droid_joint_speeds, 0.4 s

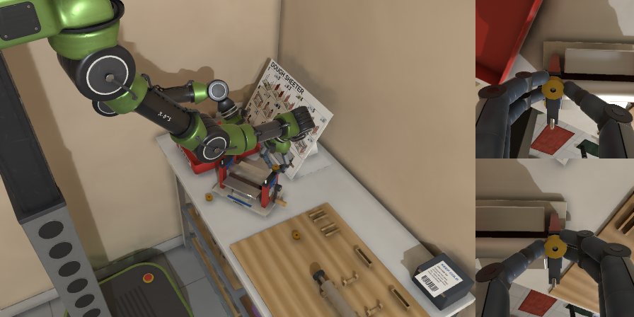R joints -1 31 50 34 -100 60, 606 -153 152, 1 0 -100, 52 -86 1, 16, tips 0 -18 145, 12 14 145, -12 15 145. L joints -20 12 79 31 -66 125, 534 5 153, -2 2 -100, 36 -93 -2, 16, tips 0 17 145, 12 -15 146, -12 -17 146. Torso joints 831. Base. Camera -94 -996 1223, 39 61 -69, 84 -55 0

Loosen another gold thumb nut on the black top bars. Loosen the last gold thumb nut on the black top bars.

[-0.04, 0.12, -0.21, -0.21, -0.10, -0.40, 0.86, 0.000, -0.039, 0.013, 0.000, 0.019, 0.005, 0.000, 0.025, 0.007, -0.06, -0.04, 0.05, -0.30, 0.17, 0.54, 0.85, 0.000, 0.036, 0.011, 0.000, -0.022, 0.006, 0.000, -0.024, 0.006, 0.000, 0.000, 0.000, 0.000]
